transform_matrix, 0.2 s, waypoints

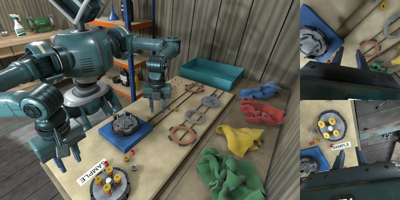R 463 -354 164, -1 -1 -100, 0 -100 1, 34. L 476 31 132, 3 2 -100, 82 57 4, 38. Base. Camera 822 -421 567, -54 63 -56, 76 65 -1
right matrix: 1.000 -0.001 -0.009 0.463 -0.001 -1.000 -0.008 -0.354 -0.009 0.008 -1.000 0.164; gripper: 0.034
left matrix: -0.566 0.824 0.035 0.476 0.825 0.565 0.022 0.031 -0.001 0.041 -0.999 0.132; gripper: 0.038
base: 0.000 0.000 0.000

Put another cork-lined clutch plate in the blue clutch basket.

right matrix: 1.000 -0.001 -0.009 0.463 -0.001 -1.000 -0.009 -0.355 -0.009 0.009 -1.000 0.164
left matrix: -0.241 0.970 0.025 0.512 0.970 0.241 -0.002 0.054 -0.008 0.023 -1.000 0.105
